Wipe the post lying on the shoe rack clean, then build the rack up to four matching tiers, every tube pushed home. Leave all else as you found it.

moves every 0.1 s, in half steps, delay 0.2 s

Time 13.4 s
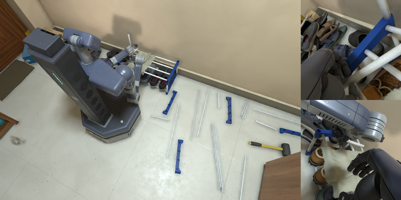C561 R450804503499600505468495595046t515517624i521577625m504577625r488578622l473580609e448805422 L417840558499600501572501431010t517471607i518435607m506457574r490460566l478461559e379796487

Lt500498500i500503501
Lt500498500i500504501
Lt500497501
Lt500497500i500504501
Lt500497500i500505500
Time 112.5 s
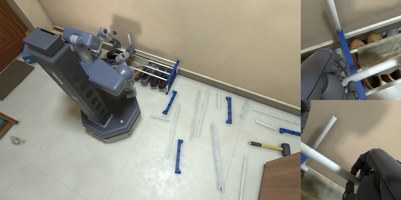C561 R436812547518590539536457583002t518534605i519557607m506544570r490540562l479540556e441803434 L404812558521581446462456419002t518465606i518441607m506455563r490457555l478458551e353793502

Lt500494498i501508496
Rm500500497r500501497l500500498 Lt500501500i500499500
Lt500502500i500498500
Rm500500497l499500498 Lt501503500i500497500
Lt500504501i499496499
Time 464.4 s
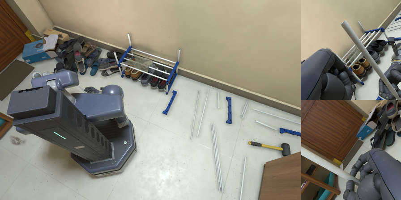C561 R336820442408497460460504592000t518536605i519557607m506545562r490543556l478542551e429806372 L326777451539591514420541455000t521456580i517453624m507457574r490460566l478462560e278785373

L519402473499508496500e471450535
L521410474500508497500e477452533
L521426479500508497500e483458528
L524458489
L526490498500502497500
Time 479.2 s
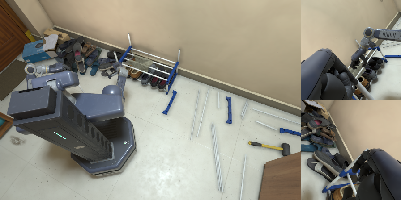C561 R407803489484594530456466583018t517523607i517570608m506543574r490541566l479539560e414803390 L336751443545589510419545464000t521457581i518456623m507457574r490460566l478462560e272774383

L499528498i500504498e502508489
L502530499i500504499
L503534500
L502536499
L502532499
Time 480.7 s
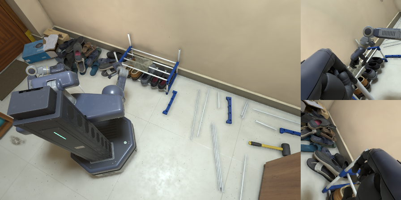C561 R407803489484594530456466583018t517523607i517570608m506543574r490541566l479539560e414803390 L336754443545589511419546464000t521456580i517453624m507457574r490460566l478462560e273776381

hold
Li500504498
Li500503498
L503528500
L504522502i500502499
L504510502
L504488502i499501499
L504466502500498503500
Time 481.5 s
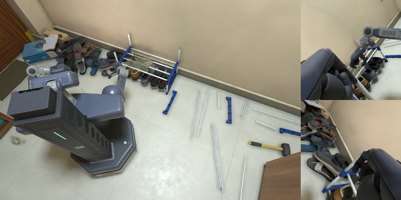C561 R407803489484594530456466583018t517523607i517570608m506543574r490541566l479539560e414803390 L337755444545588511419546464000t521456580i517453624m507457574r490460566l478462560e273776381

L496458508503492500500i499497501
L488470514504484499500i499496502
L482492526508476497500e496504481
L477510535509468496500i500498501
L473520538509464496500
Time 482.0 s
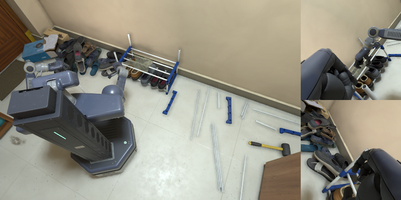C561 R407803489484594530456466583018t517523607i517570608m506543574r490541566l479539560e414803390 L336748446543589514421545459000t521457580i518454624m507457574r490460566l478462560e271771384

L473522538509464496500
L473522538510464497500
L472524539510464497500
L475524539510464497500
L475524539510464497500
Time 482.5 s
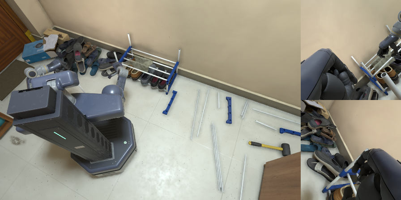C561 R407803489484594530456466583018t517523607i517570608m506543574r490541566l479539560e414803390 L328753457539585535439552440000t521456580i518453624m507457574r490460566l478462560e274779376

L475522539510464497500e527532479
L476522538510464497500e531532484
L476522538510466497500e536532488
L479520536509468496500e537530492
L485516526508476497500
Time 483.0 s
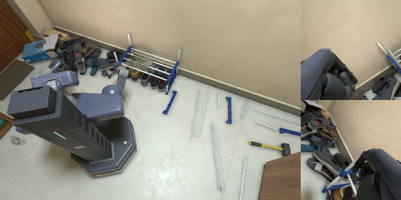C561 R407803489484594530456466583018t517523607i517570608m506543574r490541566l479539560e414803390 L320759469526580554464560429000t521456580i518453624m507457574r490460566l478462560e281788371

L492510516504484499500
L495504506503492500500
hold
hold
hold
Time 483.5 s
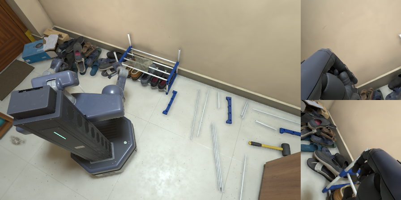C561 R407803489484594530456466583018t517523607i517570608m506543574r490541566l479539560e414803390 L316763476517576562480565427000t521456580i518453624m507457574r490460566l478462560e288793370

L518502497501498504500
L538506494500498510500
L563510490500498517500
L584514484501498522500
L597516482502496526500
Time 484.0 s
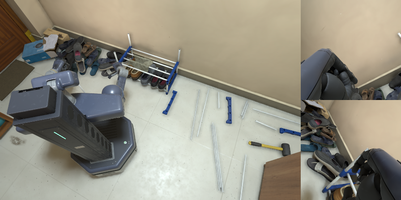C561 R407803489484594530456466583018t517523607i517570608m506543574r490541566l479539560e414803390 L321764475512577563477564427000t521456580i518453624m507457574r490460566l478462560e290794371

L601516481502496529500
L603516480502496529500e531502541
L603518480503496528500e530498550
L598522481502496526500e533494553
L592538483497498522500
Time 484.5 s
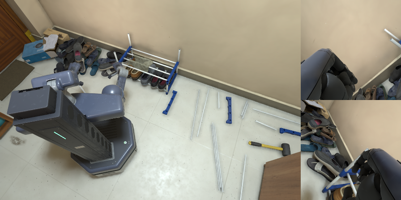C561 R407803489484594530456466583018t517523607i517570608m506543574r490541566l479539560e414803390 L348768470491576564464557427000t521456580i518453624m507457574r490460566l478462560e300797379

L585556486490500517500
L577576489488502511500
L568592494489504508500
L557610499489504506500
L521622501488500501500
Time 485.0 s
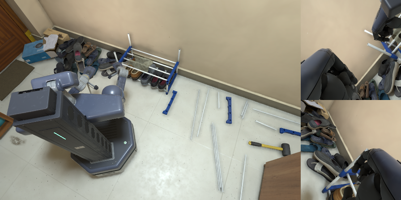C561 R407802489484594530456466583018t517523607i517570608m506543574r490541566l479539560e414803390 L373775462479581554454541421000t521456580i518453624m507457574r490460566l478462560e310792396

R500504503 L491502504500500500500
hold
L470508517
hold
hold
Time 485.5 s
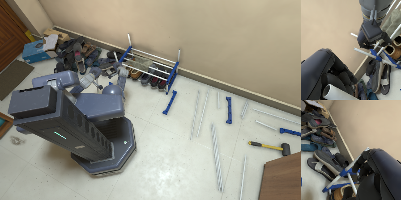C561 R407804490484594530456466583018t517523607i517570608m506543574r490541566l479539560e414803390 L380778460479586547450531419000t521456580i518453624m507457574r490460566l478462560e318788405

L498498501506500498500
hold
Lt500499504i499494502m500500502
Lt499504523i498478505m499499515r500501507l501501502
Lt496524540i500463504m498481538r499495531l501501519
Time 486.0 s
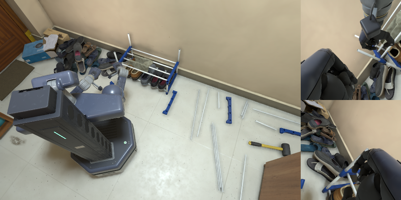C561 R407803489484594530456466583018t517523607i517570608m506543574r490541566l479539560e414803390 L380777461481584551450537422000t521456580i518453624m507457574r490460566l478462560e316791401

Lt495548539i502455500m497450547r498464553l498484542
Lt495551521i504460496m498441534r498436546l494449544
Lt498534504i502474495m500454513r499439524l494438525
Lt499516497i503486496m500478501r499468503l496452502
Lr500488498l499478494
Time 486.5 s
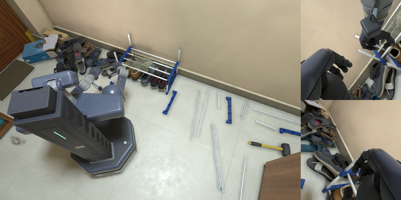C561 R407803489484594530456466583018t517523607i517570608m506543574r490541566l479539560e414803390 L380777461481583552450537422083t516502625i519403627m504407625r488416623l474433608e316791401

Lr500495499l500490495
L500500500499500498500t500490501i500502500m500506500r500504500l501515504
L500504503496502495500t500482502i500509500m500512500r500512500l501508504
L496508508491504492500m500512500l500508504
L494514515485506484500t500487500m500512500r500511500l500506501
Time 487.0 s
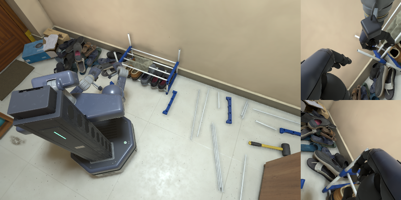C561 R407803489484594530456466583018t517523607i517570608m506543574r490541566l479539560e414803390 L380777461482584551450537422092t515507624i521401626m504397625r488398622l472406607e316791401

L491520522479506476500t500489500i500507499m500512500r500512500l500516501
L491522524477508473500t500488500i500510500m500512500r500512500l500514501
L491522524477508473500t500490500i500510500m500512500r500511500l500505500
L491524524477508473500t500498500i500511500m500511500r500505500l500502500
L491526524477508473500t500498500i500505500m500505500r500505500
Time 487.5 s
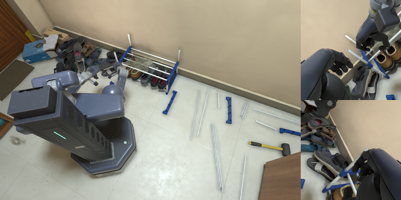C561 R407803489484594530456466583018t517523607i517570608m506543574r490541566l479539560e414803390 L379783466502593536452532418054t515485625i521415626m504417625r488417622l472422609e313793397

L489530521478508471500t500498500i500505500m500504500r500504500
L485538514478510474500m500501500
L479554499478510474500t501487498i500508499m500505499
L474570482478508474500t500495499i500504499m500502500e496526438
L470584470479506476500t500502500i500501500m500499500e503530425
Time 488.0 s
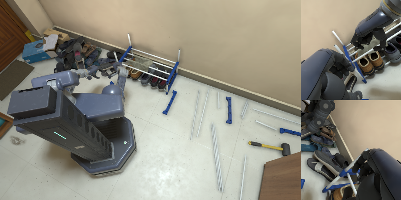C561 R407803489484594530456466583018t517523607i517570608m506543574r490541566l479539560e414803390 L376792470528595513452526416041t515481625i521424626m504425625r488424622l472423609e310795393

L468592464480506477500m500498501
L465596461480508477500
L465596461480508477500i500499500
L467598460480508477500
L467596460479508479500
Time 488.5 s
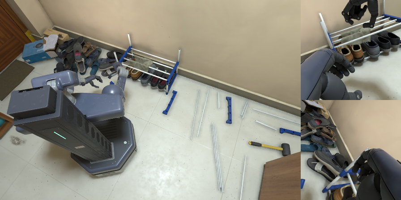C561 R407803489484594530456466583018t517523607i517570608m506543574r490541566l479539560e414803390 L368816461550586492452520415040t515481624i521426626m504426626r488425622l472423609e312802374

L468592461479508479500
L472584466481506479500
L478564474486504485500
L485542484491504492500
L491518492
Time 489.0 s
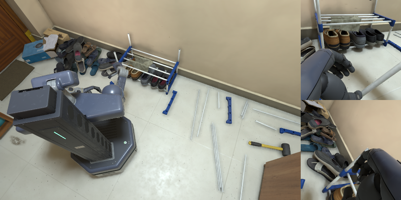C561 R407803489484594530456466583018t517523607i517570608m506543574r490541566l479539560e414803390 L361841450566571474450515415040t515481624i521426625m504426626r488425622l472423609e316804366

L498504497
hold
hold
L508502501497500500500
L517508502494502499500
L524514502492502499500
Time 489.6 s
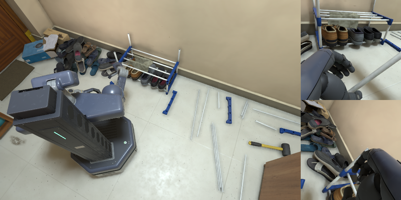C561 R407803489484594530456466583018t517523607i517570608m506543574r490541566l479539560e414803390 L359845448567569471449514415040t515481624i521426625m504426626r488425622l472423609e316804367

L528518501492500499500
L529520495
L526520491
L518516491500500500500
L511510494
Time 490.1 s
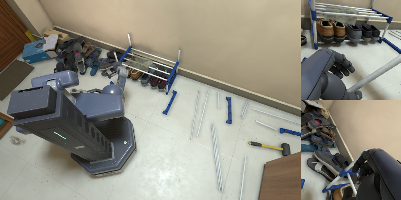C561 R407803489484594530456466583018t517523607i517570608m506543574r490541566l479539560e414803390 L366849448567566467449509415040t515481624i521426625m504426626r488425622l472423609e315804369

L505504496
hold
hold
Lt500495500i500505500m500505500r500505500l500504500
Lm500506500l500505500
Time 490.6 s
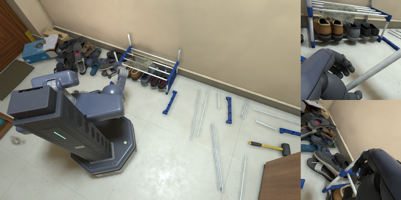C561 R407803489484594530456466583018t517523607i517570608m506543574r490541566l479539560e414803390 L369851447567566466449509415040t515481624i521426625m504426626r488425622l472423609e316804368

Lt500495500i500505500m500506500r500505500l500505500
Lt500496500i500505500m500506500r500505500l500505500
Lt500496500i500505500m500506500r500505500l500505500
Lt500496500i500505500m500506500r500505500l500505500
Lt500496500i500506500m500506500r500505500l500505500
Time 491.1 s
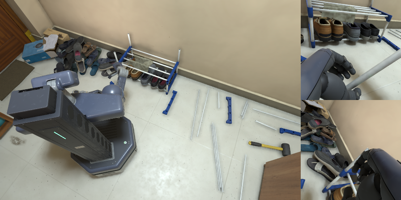C561 R407803489484594530456466583018t517523607i517570608m506543574r490541566l479539560e414803390 L369851447567566466449509415027t515475624i521432626m504434626r488432622l472430609e316804368

Lt500495500i500506500m500506500r500505500l500505500
Lt500501500i500506500m500506500r500505500l500505500
Li500506500m500506500r500506500l501505500
Li500506500m500506500r500506500l501505500
Li500506500m500506499r500506500l500505500
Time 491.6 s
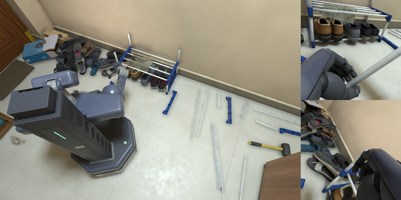C561 R407803489484594530456466583018t517523607i517570608m506543574r490541566l479539560e414803390 L369851447567566466449509415014t515471625i521441626m504443626r488439622l472437609e316804368

Lt500498500i500505500m500502499r500506500l500506500
Lt500488497i500505497m500503498r500505500l500506500
Lt500495500i500503499m500501500l500503500
Lt500497500i500501500l500502500
Lt501490497i499506498m500502499r500505500l500505500
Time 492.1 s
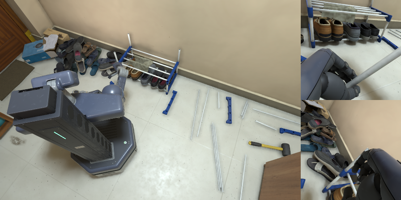C561 R407803489484594530456466583018t517523607i517570608m506543574r490541566l479539560e414803390 L369851447567566466449509415003t515468624i521450624m504449625r488448622l472446609e316804368

Lt503473489i499515493m501507496r500503499l500504500
Lt504464483i498521490m501510495r500504499l501504500
Lt504467484r501507496l502503499
Lt504469485m500505497l502504498
Li499520490l502505498
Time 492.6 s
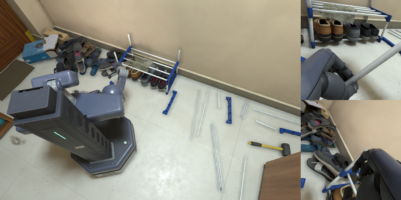C561 R407803489484594530456466583018t517523607i517570608m506543574r490541566l479539560e414803390 L369851447567566467448509415000t515463623i519452624m504454623r487451622l471448610e316804368

Li498519490r501505498l501503499
Lm501504498
hold
L498498501
L489492506495500494500
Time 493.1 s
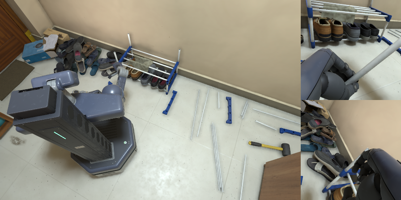C561 R407803489484594530456466583018t517523607i517570608m506543574r490541566l479539560e414803390 L369851447567566466448509415000t516463623i521452625m504455623r487453621l472450609e316804368

L477484513492500486500
L469480516490500483500
L469480516490500483500
L469482516490502483500
L468484517490502483500
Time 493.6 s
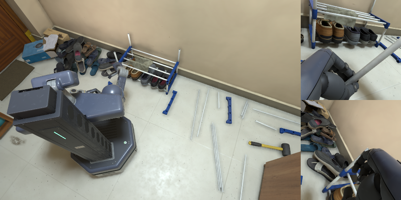C561 R407803489484594530456466583018t517523607i517570608m506543574r490541566l479539560e414803390 L364848449573557463449509414000t516463623i521452625m505455623r487453621l472450609e314803373

L469486519490500483500
L469488519490500483500t502469485i498520490r501505498l502503499
L466488518490500483500
L466490518490500483500
L468492517490500483500
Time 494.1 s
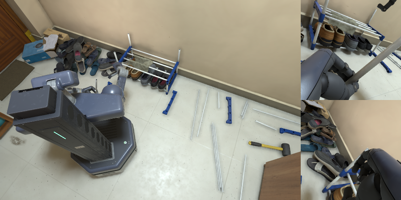C561 R407803489484594530456466583018t517523607i517570608m506543574r490541566l479539560e414803390 L355843454581540457450509414000t516463623i521451625m505455623r487453622l472451609e309798384

L468492517491502484500
L477492513493500488500
L489496506
hold
Lt501469485i498521489
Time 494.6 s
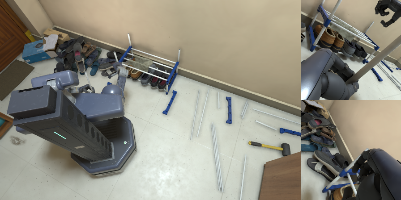C561 R407803489484594530456466583018t517523607i517570608m506543574r490541566l479539560e414803390 L348841458586524455451510413000t516463623i521451625m505455623r487454622l472452609e307788401

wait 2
L498498494499500498500
L497498490498498497500
L494498482498494494500
L493498475498492494500
L491498472497492492500
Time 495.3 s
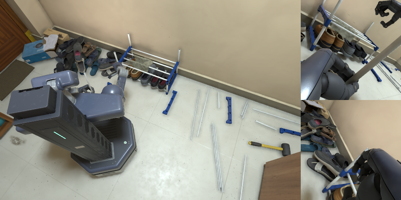C561 R407803489484594530456466583018t517523607i517570608m506543574r490541566l479539560e414803390 L347841458586523455452509413000t516463623i521452625m505455623r487454622l472452609e307788401

L493500470497492490500t500470485i498520490m500503498r502505497
L493500470497492490500
L491500469496492491500e497520457
L490500470496492491500
L490500470496492491500
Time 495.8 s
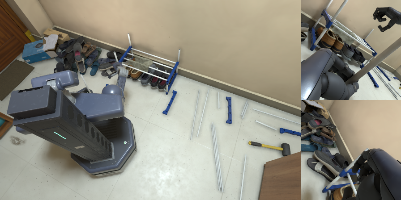C561 R407803489484594530456466583018t517523607i517570608m506543574r490541566l479539560e414803390 L345840451591515461459511409000t516463623i521451625m504455623r488455621l472451609e307796387

L491502472497492492500i498521489m500502499r500503498l501503499
L494502472497492492500
L496504478495494494500
L498504484
L500506490496500498500
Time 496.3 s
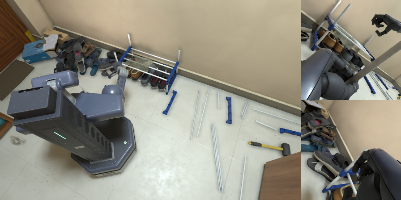C561 R407803489484594530456466583018t517523607i517570608m506543574r490541566l479539560e414803390 L342839444595508468468512406000t516463623i521452625m504455623r487454621l472450610e308801376

L502506493496500498500
hold
hold
hold
L500504500
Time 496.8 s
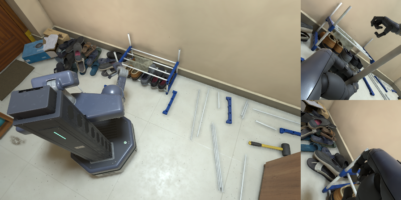C561 R407803489484594530456466583018t517523607i517570608m506543574r490541566l479539560e414803390 L342839442595506470469513406000t515463623i521452625m504455623r487454621l472449610e309801374

L498506504494498499500t500471486i498519490m501504497l501506497
L496506508494494499500
L494506512494494499500
L491506514494492499500
L490506517494492499500
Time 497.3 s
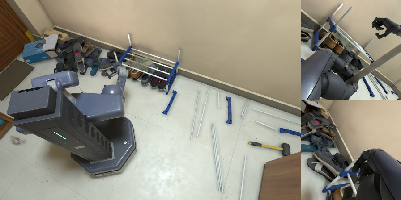C561 R407803489484594530456466583018t517523607i517570608m506543574r490541566l479539560e414803390 L341839443596505471471512405000t515463623i521452625m505456622r487454621l472449610e309801375

L489504518494492499500
L490504517496494501500
L492506513497494500500
L495506506497496500500
L498504504
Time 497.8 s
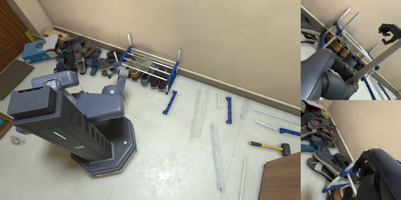C561 R407803489484594530456466583018t517523607i517570608m506543574r490541566l479539560e414803390 L339840447597502477477509403000t516463623i521452625m505456622r488455620l472451609e308800377

hold
Li498519490r501501500l501503499
hold
hold
L502512499
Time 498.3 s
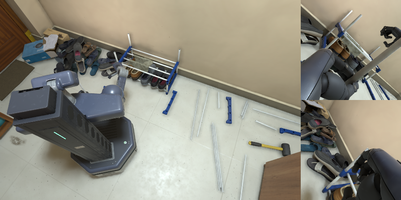C561 R407803489484594530456466583018t517523607i517570608m506543574r490541566l479539560e414803390 L338840449598501479479508403000t516463623i521452625m505456622r488455620l472451609e308800377

L502516499t499478491i498515493m500503499r500501500
L502516499t499492498i499505498m500501500r500501500l500501500
Lt499501500i500499500m500499500r500499500l499499500
Lt498502500i500498500m500497500r500497500l498498500
Lt500504500i500495501m500496500r500495500l498496500
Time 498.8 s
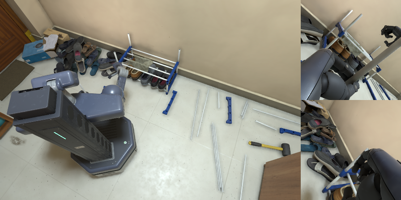C561 R407803489484594530456466583018t517523607i517570608m506543574r490541566l479539560e414803390 L338841449598502479479508403000t517463623i521452625m505457622r488456621l474451609e307800379

Lt500505500i500495500m500495500r500495500l499495500
Lt499508501i500485501m500487502r500481502l499485500
Lt499505501i500488500m500486502r499484501l500487500
Lt499502501m499487503r499488500l500491500
Lm499492502r499496500l501495500
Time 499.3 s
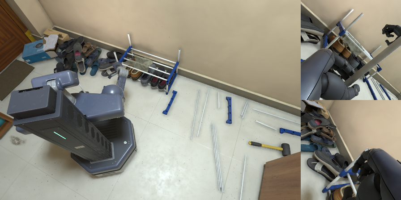C561 R407803489484594530456466583018t517523607i517570608m506543574r490541566l479539560e414803390 L338842448598502479479508403010t516470623i521442625m505447623r488443622l472441609e307799379

Lt500503500i500496500m499493501r500495500l500494500
Lt500511500i500488500m499486500r500489500l500487500
Lt500516500i500484500m500485500r500486500l500486500
Lm500487500r500488500l501490500
Lr500492500l500494500
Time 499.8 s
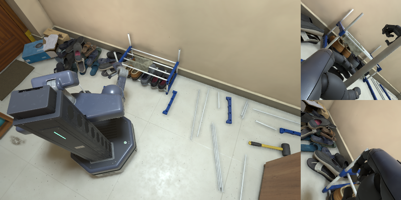C561 R407803489484594530456466583018t517523607i517570608m506543574r490541566l479539560e414803390 L338842448598502479479508403032t515477624i521429625m504429625r487429621l472427609e307799379

Ll500497500
hold
Ll500499500
L500498500
L493496500500498500500
L487494502500496500500
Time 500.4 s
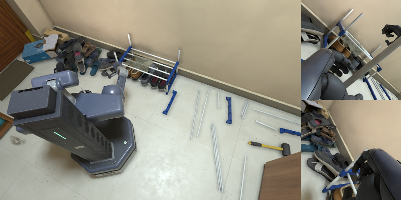C561 R407803489484594530456466583018t517523607i517570608m506543574r490541566l479539560e414803390 L338842448598502479479508403052t515487624i521420625m504420625r487419621l473418609e307799379

L477492503501494502500
L468488504501490502500
L464486505500490500500
L464486505500490500500
L462484506500490500500
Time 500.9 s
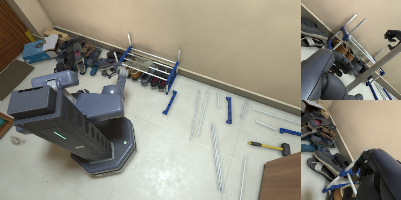C561 R407803489484594530456466583018t517523607i517570608m506543574r490541566l479539560e414803390 L332840450599502485485508401052t515487624i521420625m504420625r487419621l473417609e306800377

L466486505500490500500
L475490504500492500500
L484494502
L493496500500498500500
hold
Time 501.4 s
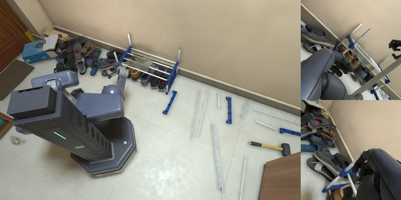C561 R407803489484594530456466583018t517523607i517570608m506543574r490541566l479539560e414803390 L324837451600502493493508401052t515487624i521420625m504420625r487419621l473417609e305800375

hold
hold
Lt504498501i500496500m500499501
L500498500t530482499i501481498m500490502r500496501l500499500
Lt550459486i503459489m500468502r499484500l497491498
Lt550438468i504451480m500440486r497461494l493482494
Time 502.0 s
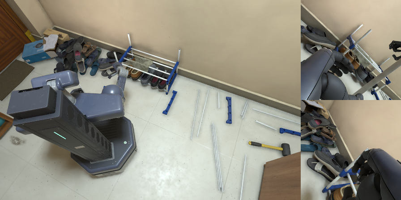C561 R407803489484594530456466583018t517523607i517570608m506543574r490541566l479539560e414803390 L323837452600502494494508400053t517486624i521418625m504419625r487419622l473417609e305800374

Lt521431455i504460478m500444480r496447480l489467482
Lt489443461m500466482r496455477l491471480
Lt486469477i502491492l494479483
Lt494490492i499500501m500500499
Lt499508506i494522517m500523513r500507506l499498499
